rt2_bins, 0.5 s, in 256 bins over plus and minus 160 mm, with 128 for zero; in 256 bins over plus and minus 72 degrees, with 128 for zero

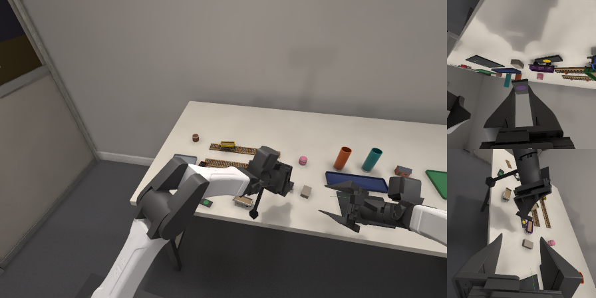R 510 -163 156, 42 72 -55, 85 -11 51, 75. L 574 -48 91, 65 -58 -49, 53 81 -27, 26. Camera 35 23 714, 72 20 -66, 27 -96 0

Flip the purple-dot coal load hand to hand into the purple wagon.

0 128 128 128 128 128 128 0 104 93 139 84 131 134 180
